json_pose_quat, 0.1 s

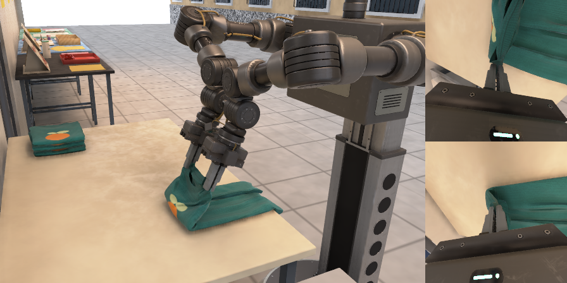R 540 -67 117, 41 -1 -91, -91 2 -41, 4. L 544 77 117, 41 -1 -91, -91 2 -41, 4. Base. Camera 931 865 583, -42 -83 -36, -90 44 1
{"right": {"position": [0.540, -0.067, 0.117], "rotation": [0.148, -0.683, 0.700, -0.150], "gripper": 0.004}, "left": {"position": [0.544, 0.077, 0.117], "rotation": [0.146, -0.682, 0.701, -0.151], "gripper": 0.004}, "base": [0.000, 0.000, 0.000]}

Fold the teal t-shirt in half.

{"right": {"position": [0.545, -0.067, 0.113], "rotation": [0.147, -0.683, 0.700, -0.149], "gripper": 0.000}, "left": {"position": [0.549, 0.077, 0.113], "rotation": [0.144, -0.682, 0.701, -0.149], "gripper": 0.000}, "base": [-0.028, 0.000, 0.000]}
